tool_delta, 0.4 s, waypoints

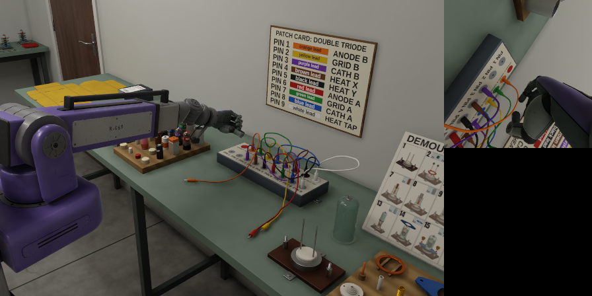R 86 570 1303, 92 35 -18, 9 24 97, 7, tips 18 29 104, 18 67 105, 7 36 87, -8 31 78, -18 32 70. Base. Camera 708, 0 43 90, 100 -1 0

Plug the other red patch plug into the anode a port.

R500388507482523451501t500500500i500499500m500500500r500500499l500500500 B500500500
